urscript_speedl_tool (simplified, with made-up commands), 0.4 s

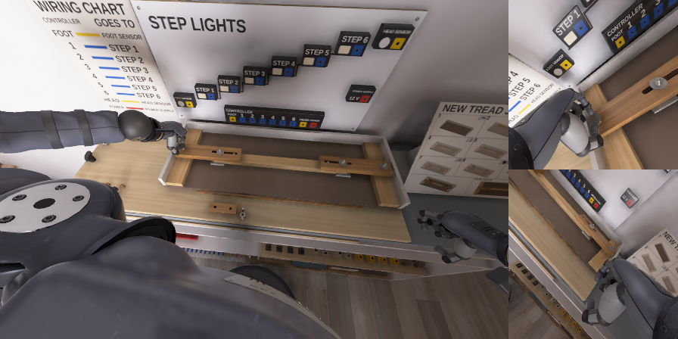R 427 477 116, 0 100 0, -16 0 99, 22, tips 17 21 107, 17 72 108, 6 44 74, -10 40 66, -21 39 59. L -262 511 442, 0 100 0, -11 0 -99, 10, tips 18 -28 106, 18 -63 108, 6 -44 67, -10 -42 60, -21 -41 54. Base. Head 26 56. Camera 1469, 0 83 56, 100 0 0

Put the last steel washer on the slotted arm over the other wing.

right: speedl(in_tool([0.000, 0.000, 0.000, 0.00, 0.00, 0.00]), a=5)
right: rq_move(198)
right: set_thumb([0.000, 0.000, 0.000])
right: set_index([0.000, 0.000, 0.000])
right: set_middle([0.000, 0.000, 0.000])
right: set_ring([0.000, 0.000, 0.000])
right: set_little([0.000, 0.000, 0.000])
left: speedl(in_tool([0.001, 0.000, 0.011, 0.00, 0.00, 0.00]), a=5)
left: rq_move(236)
left: set_thumb([0.000, 0.000, 0.000])
left: set_index([0.000, 0.000, 0.000])
left: set_middle([0.000, 0.000, 0.000])
left: set_ring([0.000, 0.000, 0.000])
left: set_little([0.000, 0.000, 0.000])
set_base([0.000, 0.000, 0.000])
set_head([0.00, 0.00])
